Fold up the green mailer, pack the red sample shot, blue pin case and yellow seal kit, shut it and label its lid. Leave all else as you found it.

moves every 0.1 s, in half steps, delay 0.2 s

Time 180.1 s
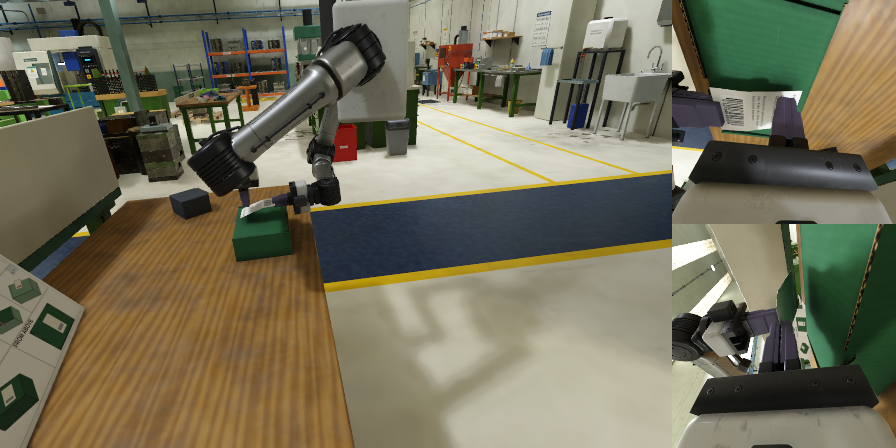C525 R446602512402509481509600502000e481586601 L428598502500600500402500481000e444544421

R501514502
R501506502501500497500
R500502500
hold
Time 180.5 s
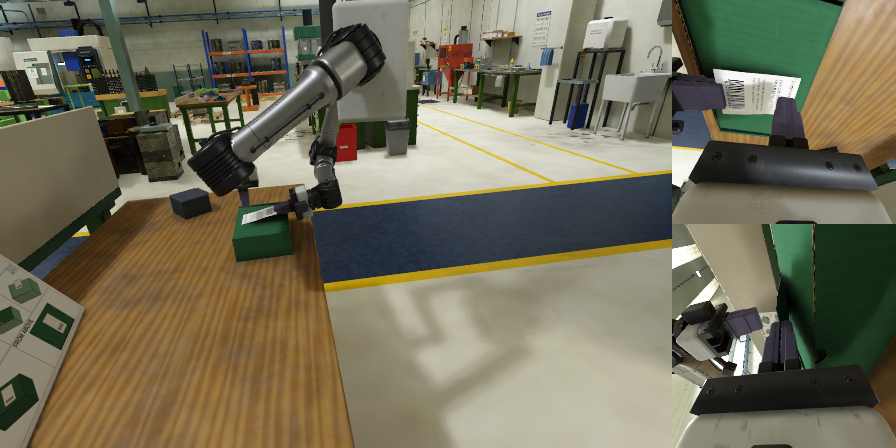C525 R446607511403517482517599503000e483587600 L427598503500600500402500481000e443545423

hold
hold
hold
R506500500500496500500 L500516506
R512500498500494500500 L499532513
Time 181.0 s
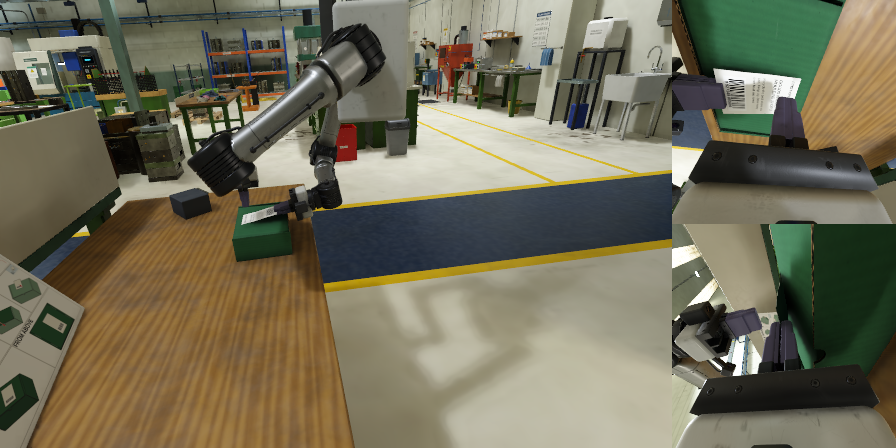C525 R446607511403517482517598503000e483587600 L427598503500600500402500481000e443545423

R508500499500496500500 L499544520500502500500
R504500499 L499546520e498518524
L499540513e499514520
L499530509
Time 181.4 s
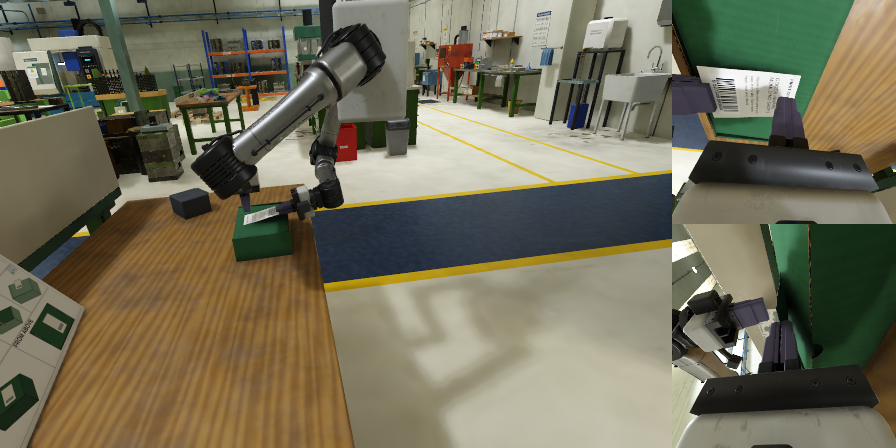C525 R448608511404517480517598504000e483587601 L427604505500600500402500482000e444548426

L499526503
L500524500
hold
L502510499
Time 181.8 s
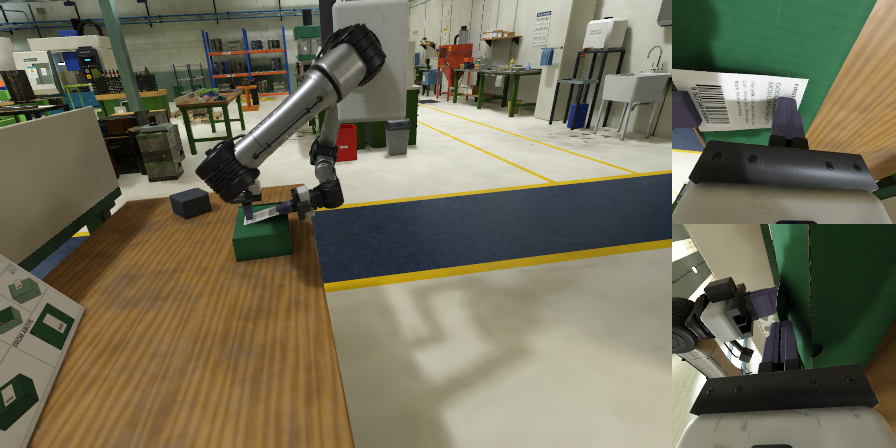C525 R448607511404517479517598504000e483587601 L427612507500600500402500482000e444550429

hold
hold
R500500500500500500514
R500498500
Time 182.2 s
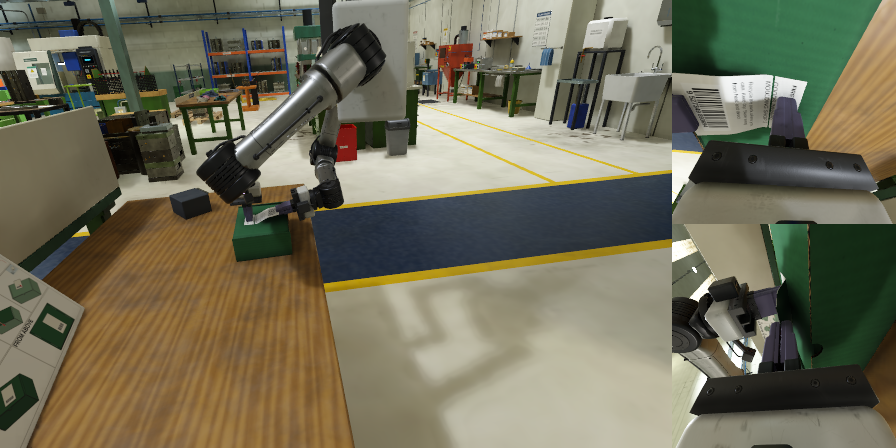C525 R448608511404517479517598504000e483587601 L426612507500600500402500482000e444551429

hold
hold
hold
hold
hold
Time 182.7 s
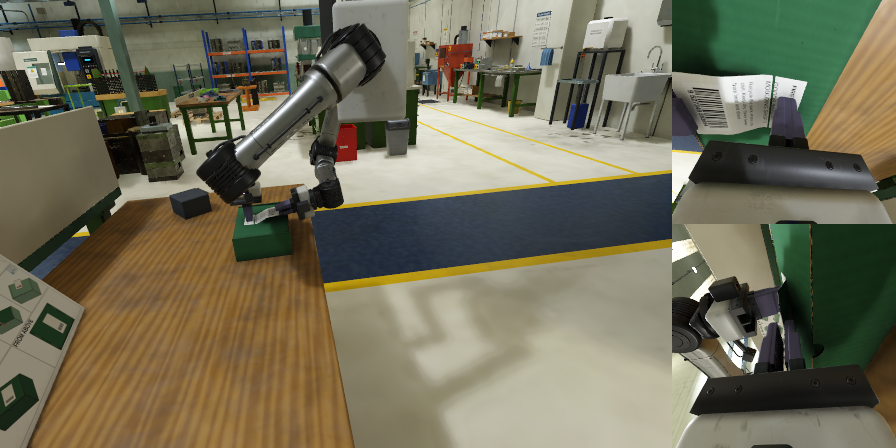C525 R448607511404517479517598504011e483587601 L426612507500600500402500482000e444551429

R503498501
R503496501
hold
R511498502e497500499
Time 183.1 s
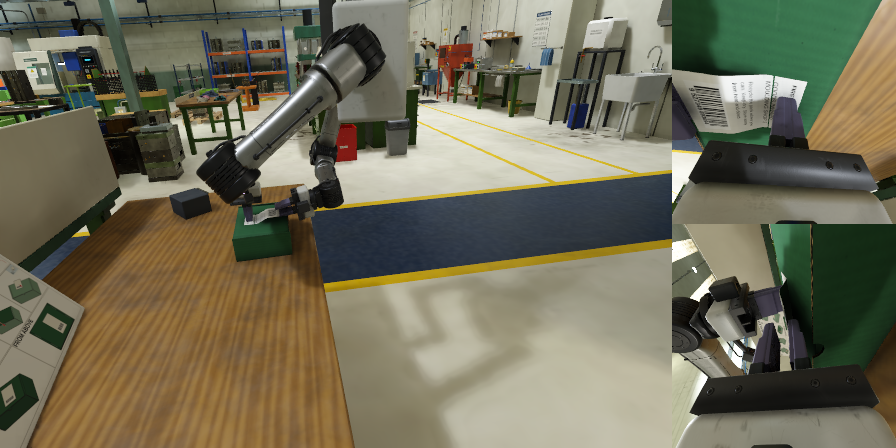C525 R448607511404517479517598504014e483587601 L426612507500600500402500482000e444551429

R530498506500502500500
R546496515
R553494527501504497500
R543492548502504495500 L503504501
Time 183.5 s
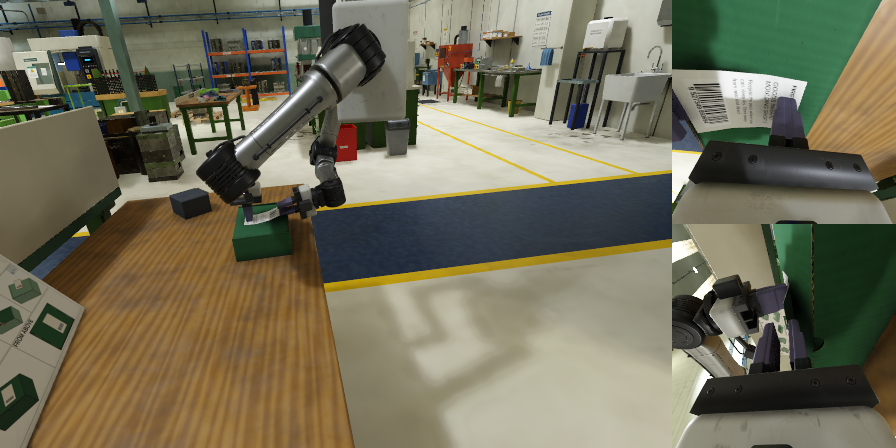C525 R451606511404517480517598503014e484587601 L426612507500600500402500482000e444551429

R529490572501502491500e512484568 L503496501
R516488590502500489500e504472586 L512486504
R508486597503500486500e505464594 L528480507
R508488585502502489500e507464583 L539490507
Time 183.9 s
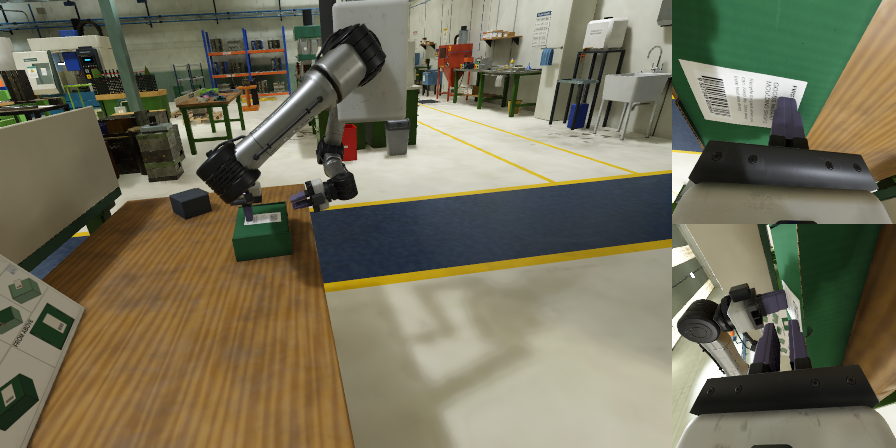C525 R460605522404522482521598504014e490586610 L427612507500600500402500482000e444551429

R506490564502502493500e506470562 L543506508
R503494537500500496500 L534516505
R501498515 L515522501
L502518499
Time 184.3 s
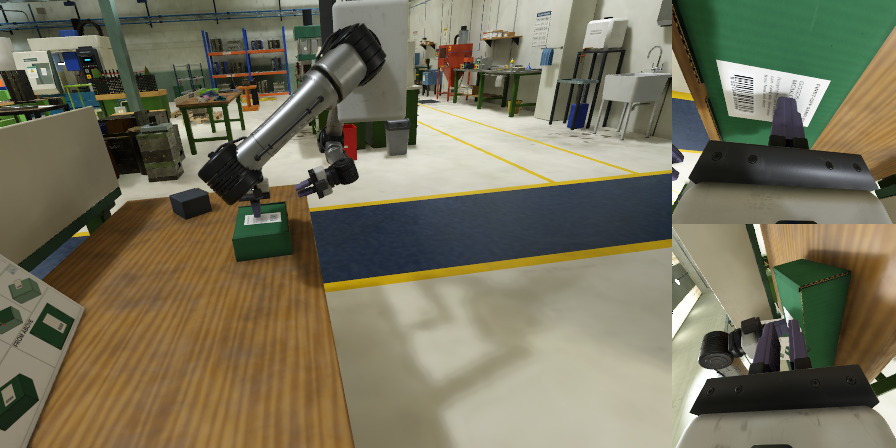C525 R462602540406530483530595506014e491579628 L434610509500600500402500482000e445552429

hold
L500504500
L500496500
L511486502
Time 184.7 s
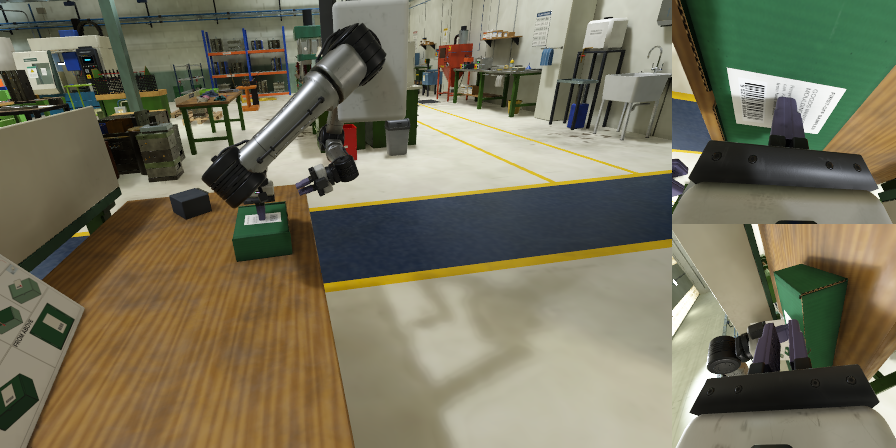C525 R462602542407531482530595506014e491578630 L436613509500600500402500482000e446553429

L527480505
L539488507
L541506508
L532518507
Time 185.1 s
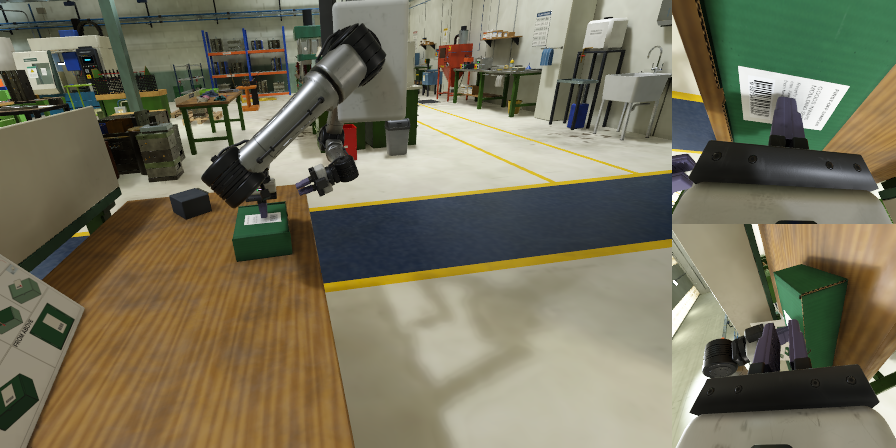C525 R462602542406531483530595506014e491578630 L439610510500600500402500482000e446553429

L516522503
L502518499
L498510501
hold
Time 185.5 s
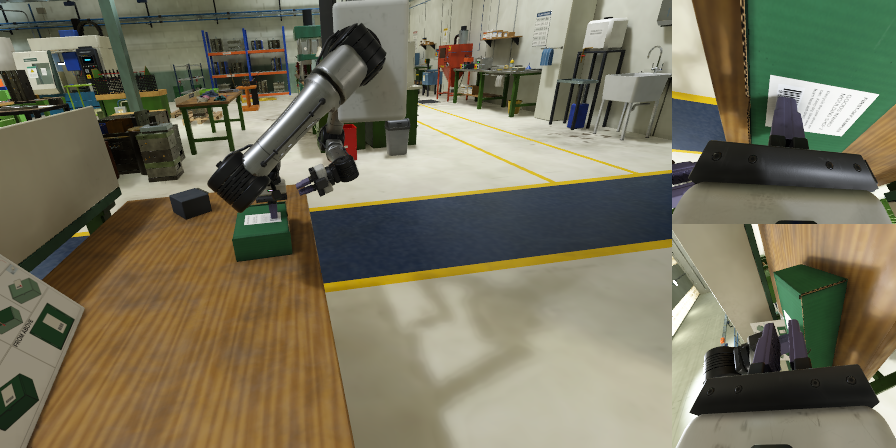C525 R462602542406531483530595506014e491578630 L446613511500600500402500482000e448557430

hold
R501500502500500500540 L498488501500500500540
R501500502500500500540 L499464496500500500540
R498500501500500500540 L494440479500498500540
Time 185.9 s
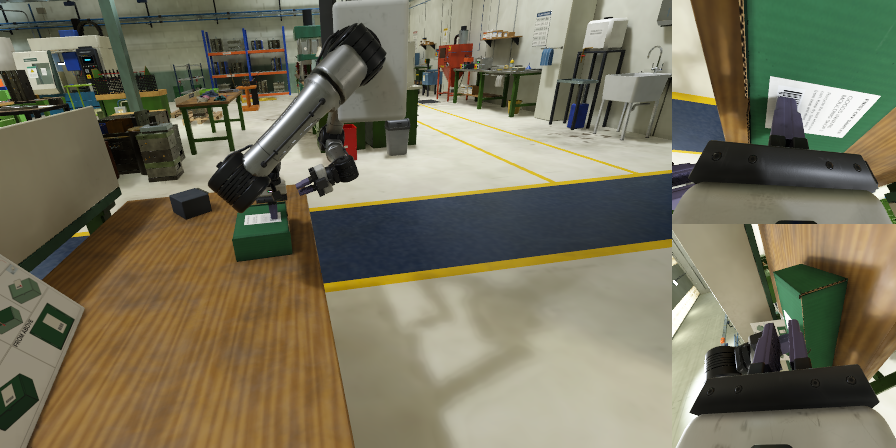C525 R462602542406531483530595505014e491578630 L446613511500600500402500482000e448557430

R499500498500500500540 L490434455500498500540e492456454
R499500498500500500540 L486446426500496500540
R499500498500500500540 L483462406500494500540
R500500500500500500540 L481470396499494498540
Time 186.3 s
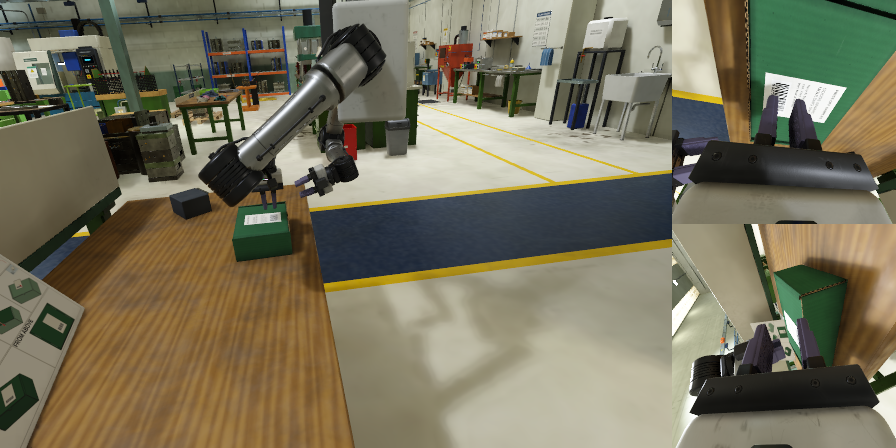C525 R462602542406531482530595506037e491578630 L444601504499600500402500481022e447551424

R500500500500500500540 L480472394499494498540
R500500500500500500535 L481472396500494500540
L481474403500496500540
L485480420500496500500
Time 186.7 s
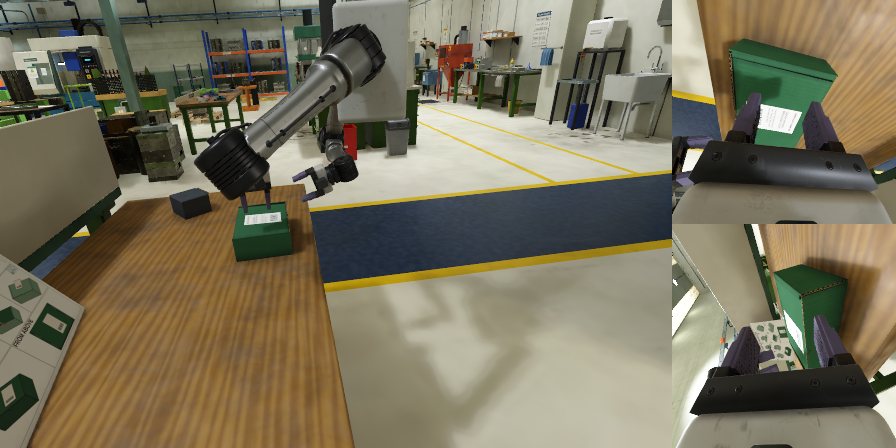C525 R462602542407531482530595506073e491578630 L440594482500600500403500476058e455540404

L490486444
L494492472
hold
hold
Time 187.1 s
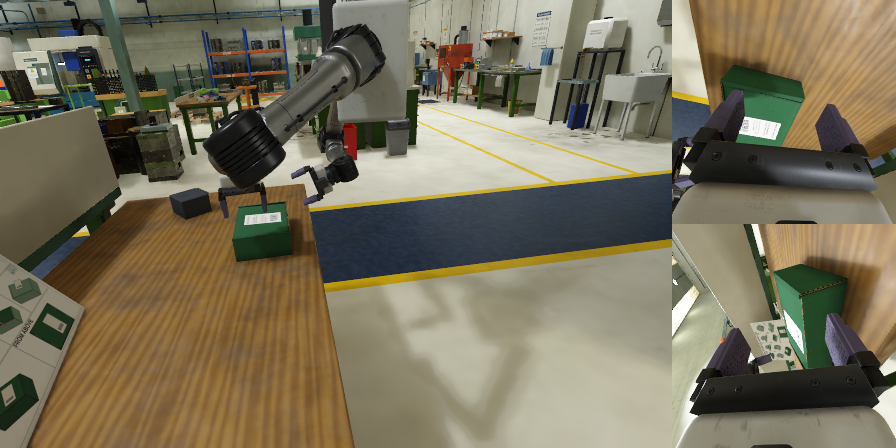C525 R462602542407531482530595506094e491578630 L437590466500600500404500474094e465530391

hold
hold
hold
L500500500
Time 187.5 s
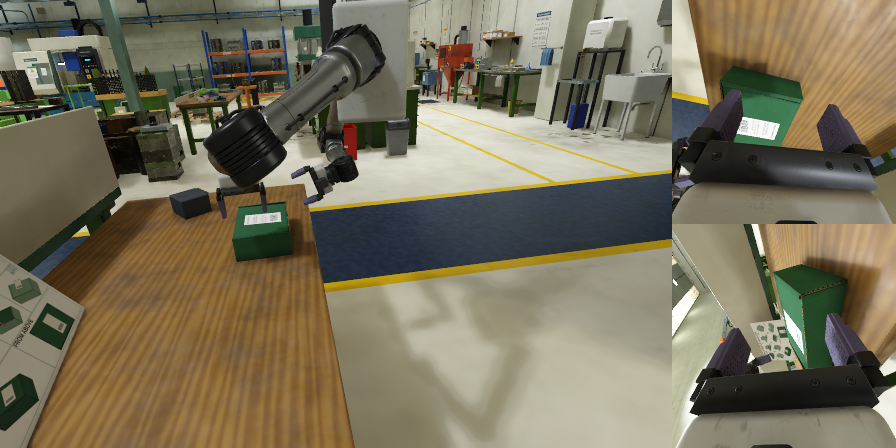C525 R462602542406531482530595506094e491578630 L437590466500600500404500474094e466530391

hold
hold
hold
hold
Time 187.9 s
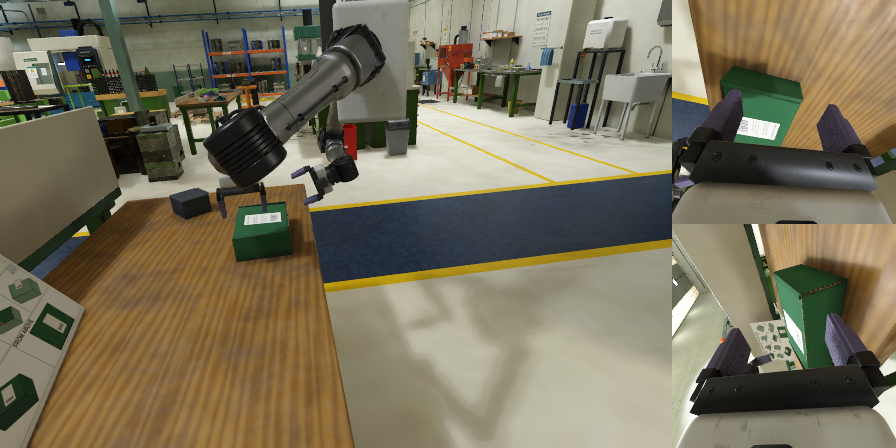C525 R462602542406531482530595506094e491578630 L437590466500600500404500474094e466530391

hold
hold
hold
hold
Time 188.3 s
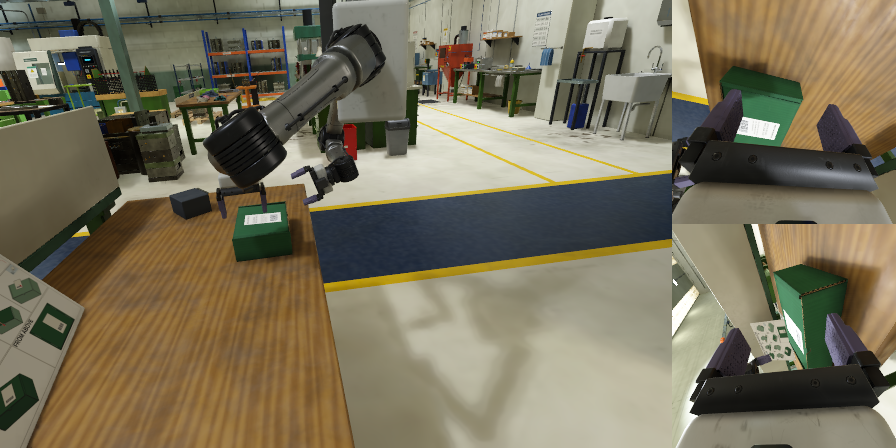C525 R462602542406531482530595506094e491578630 L437590466500600500404500474094e466530391

done
